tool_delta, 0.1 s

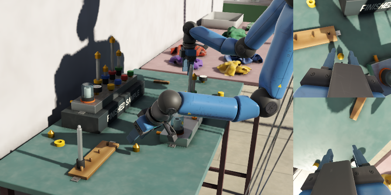R 231 571 1936, 1 100 0, -26 0 96, 62. L -19 599 1210, -46 77 45, 69 0 72, 42. Base. Camera 655, 1 35 94, 100 -3 0

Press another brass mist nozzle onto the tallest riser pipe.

R453526510500500491500 L500500500 B500500500
